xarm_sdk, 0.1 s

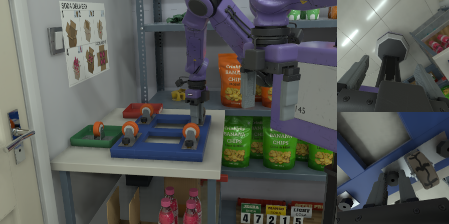R 152 -513 56, 0 0 -100, -88 -47 0, 25. L 355 46 265, 0 0 -100, 0 -100 0, 94. Base. Camera 822 514 447, -45 -85 -28, -88 48 -3
right.set_servo_cartesian([152.3, -512.7, 55.6, 180.0, -0.1, -61.7])
right.set_gripper_position(226)
left.set_servo_cartesian([355.5, 46.4, 264.9, 180.0, 0.0, 0.1])
left.set_gripper_position(850)
base.move(0.0, 0.0, 0.0)

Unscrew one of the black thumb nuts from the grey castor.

right.set_servo_cartesian([152.7, -511.8, 55.5, 180.0, -0.1, -39.7])
right.set_gripper_position(0)
left.set_servo_cartesian([355.6, 46.8, 264.8, 179.9, 0.0, 0.1])
